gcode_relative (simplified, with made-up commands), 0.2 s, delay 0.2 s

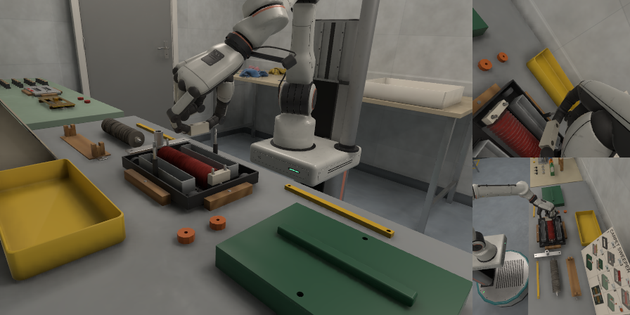R 601 120 942, 2 -34 -94, 100 1 1, 28, tips 23 33 155, 24 99 156, 9 64 89, -14 61 79, -31 59 72. Camera 1016 686 1145, -65 -67 -35, -73 68 4

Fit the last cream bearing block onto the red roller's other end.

G91 G1 X2.0 Y-44.7 Z-3.2 A0.0 B-0.2 C-0.2 S12.1
